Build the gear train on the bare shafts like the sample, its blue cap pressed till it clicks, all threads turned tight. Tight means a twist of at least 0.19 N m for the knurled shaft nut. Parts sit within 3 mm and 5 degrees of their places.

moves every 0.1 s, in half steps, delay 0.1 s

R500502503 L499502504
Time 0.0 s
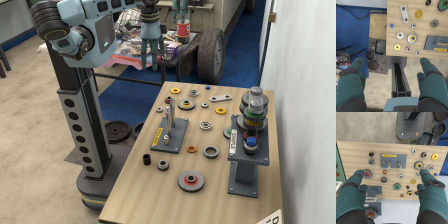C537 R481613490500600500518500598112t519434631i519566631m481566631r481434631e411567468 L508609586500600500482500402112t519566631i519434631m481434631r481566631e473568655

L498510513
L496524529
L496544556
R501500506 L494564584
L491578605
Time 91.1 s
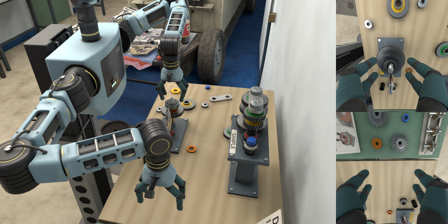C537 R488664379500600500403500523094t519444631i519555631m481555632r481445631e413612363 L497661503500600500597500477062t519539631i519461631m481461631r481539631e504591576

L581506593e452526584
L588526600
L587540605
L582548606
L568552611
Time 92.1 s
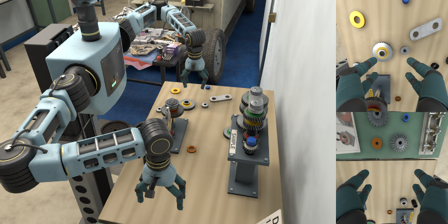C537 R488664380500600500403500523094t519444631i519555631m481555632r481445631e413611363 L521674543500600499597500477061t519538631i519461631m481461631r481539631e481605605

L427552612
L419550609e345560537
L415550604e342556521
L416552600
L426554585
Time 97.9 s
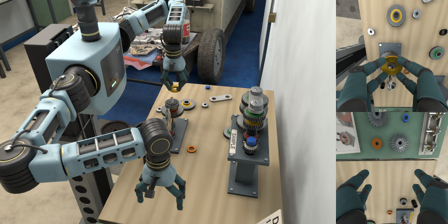C537 R488664380500600500403500523094t519444631i519555631m481555632r481445631e413611363 L498653506500600501597500477021t521517630i519480630m481482630r481518630e500593584

L483516468
L491514486
hold
hold
hold
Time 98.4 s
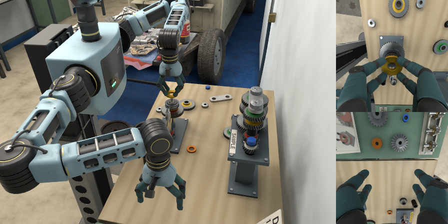C537 R488664380500600500403500523094t519444631i519555631m481555632r481445631e413611363 L495655500500600500597500477021t521517630i519480630m481482630r481518630e504592576

L499510502t498479490i500533482m500532482r500468482
L499522502t498477489i500535480m500533480r500466480
L499532502m500534480
L499538502i500536480
L498542503
L498544503
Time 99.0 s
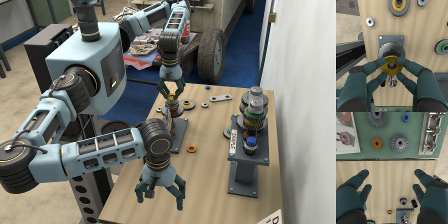C537 R488664380500600500403500523094t519444631i519555631m481555632r481445631e413611363 L495660500499600500597500477021t521517630i519480630m481482630r481518630e505593575

L498546503
L498548503
L499552502
L499560502
L499558502
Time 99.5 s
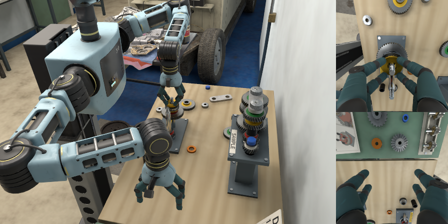C537 R488664380500600500403500523094t519444631i519555631m481555632r481445631e413611363 L495668500500600500597500477021t521517629i519480630m481482630r481518630e507597574

L499558502e508518489
L499556502e508520486
L499556502
L499552502
L499548502
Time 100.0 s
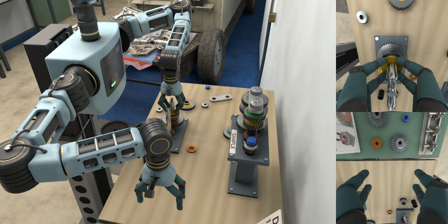C537 R488664380500600500403500523094t519444631i519555631m481555632r481445631e413611363 L495678500500600500597500477021t521517629i519480630m481482630r481518630e508601572

hold
L499522502
hold
hold
hold
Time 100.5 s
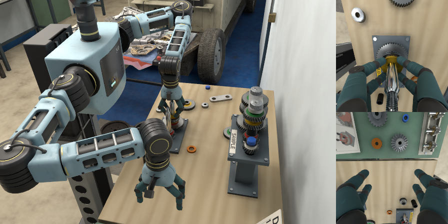C537 R488664380500600500403500523094t519444631i519555631m481555632r481445631e414611363 L495682500500600500597500477020t522517629i519480630m481483630r481518630e509603571

hold
hold
hold
hold
L499506502t498478490i500535481m500532482r500467481
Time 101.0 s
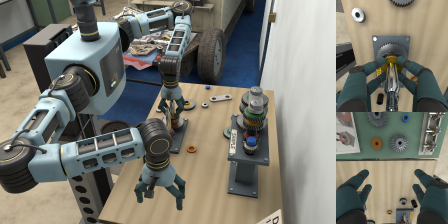C537 R488664380500600500403500523094t519444631i519555631m481555632r481445631e414611363 L495682500500600500597500477020t522517629i519480630m481483630r481518630e509603571

L499494502t498488495i500523490m500520491r500479491
L499486502t497507501i500499499m500497500r500502500
L499478502t497520502i500484501m500481502r500518502
L499458502t497523502i500480501m500478501r500522501
L498436503500502500500t498517501i500481501m500480501
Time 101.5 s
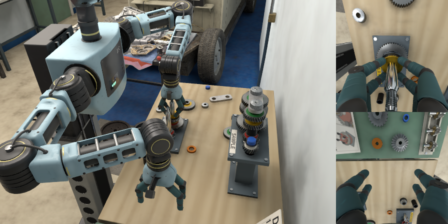C537 R488664380500600500403500523094t519444631i519555631m481555632r481445631e413611363 L496680500500600500597500477028t520522630i519478630m481480630r481520630e509603572

L504404505500510500500t499506500i500491500m500491500r500509500
L515382511500522500500i500498500
L535388523500542500500
L556412538500562500500
L575454549500582500500e470498552
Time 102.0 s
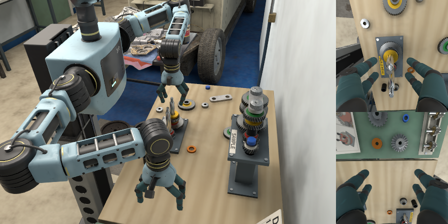C537 R488664380500600500403500523094t519444631i519555631m481555632r481445631e413611363 L498663501500600499595500468060t518538631i519462631m481462631r481538631e505596576

L588492556500594500500
L591524555501600498500
L590540550501602498500
L587548543501602498500
L585550536501602498500
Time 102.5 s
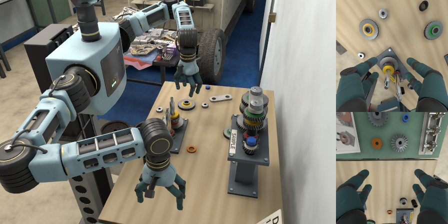C537 R488664380500600500403500523094t519444631i519555631m481555632r481445631e413611363 L514660510499600499559500419060t518538631i519462631m481462631r481538631e501598586

L585550529500602497500
L584550524500602497500e510518490
L586550515500602497500
L587552509500602497500
L589552500500604497500
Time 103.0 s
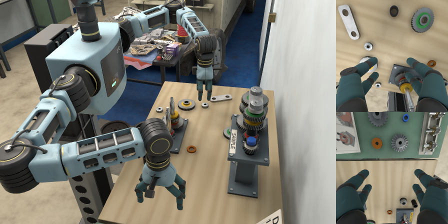C537 R488664380500600500403500523094t519444631i519555631m481555632r481445631e413611363 L531670516499600500494500400060t518538631i519462631m481462631r481538631e502603585

L591552494500604497500
L595552485500604497500
L598556480500602497500
L605562474500600497500
L607568471500596497500
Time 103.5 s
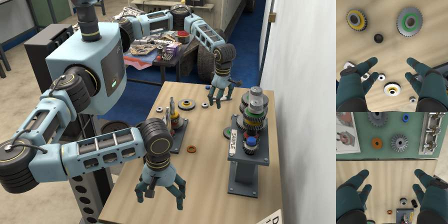C537 R488664380500600500403500523094t519444631i519555631m481555632r481445631e413611363 L549680514499600500430499428060t518538631i519462631m481462631r481538631e507609576

L589568475500576497500
L564564482500554497500
L535546489500530497500
L516528494
L506512499
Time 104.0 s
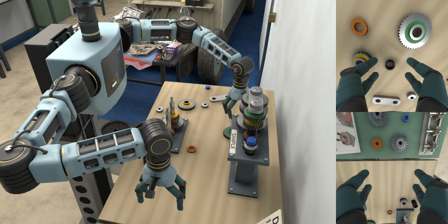C537 R488664380500600500403500523094t519444631i519555631m481555632r481445631e413611363 L566692509499600501405499469060t518538631i519462631m481462631r481538631e512617560

hold
hold
hold
L499520502498500499500t500494500i500506500m500506500r500494500
L499536502t500488500i500512500m500512500r500488500
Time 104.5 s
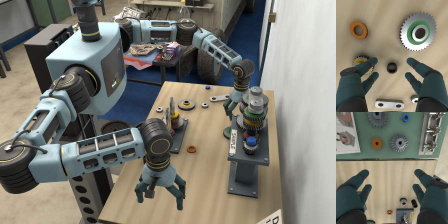C537 R488664380500600500403500523094t519444631i519555631m481555632r481445631e413611363 L567694509500600501404500471059t518538631i519462631m481462631r481538631e512618559

L498546503t500488500i500512500m500512500r500488500
L498540503t500488500i500512500m500512500r500488500
L498526503t500488500i500512500m500512500r500488500
Lt500496500i500503500m500504500r500497500
Lt500495498i500507498m500507498r500492498
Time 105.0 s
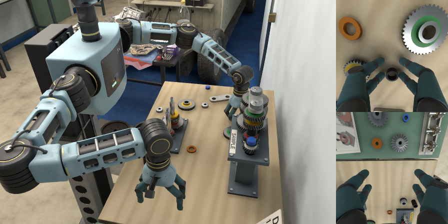C537 R488664380500600500403500523094t519444631i519555631m481555632r481445631e413611363 L567701509500600500404500471026t518520631i519478631m481478631r481522631e512621558

L499500502t500494497i500511496m500511496r500488496
Lt500492497i500513495m500514495r500486495
Li500510497m500513496r500487496
hold
Li500502500
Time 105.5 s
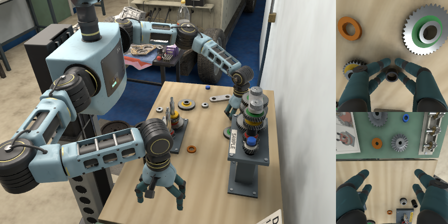C537 R488664380500600500403500523094t519444631i519555631m481555632r481445631e413611363 L567702509500600500404500471006t518512628i519491627m481480630r481520631e512622557

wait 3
L499496502
L499482502
L497464500
L489432495498504499500
L478406482498508499500
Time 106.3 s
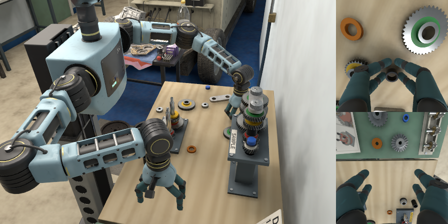C537 R488664380500600500403500523094t519444631i519555631m481555632r481445631e413611363 L567700509500600500404500471004t518512628i519492627m481480630r481520631e512621558

Re502500501 L460394464500514500500e502442514
L441396445500518500500
L424412428502522501500
L413430415500526500500
L403448408502530501500
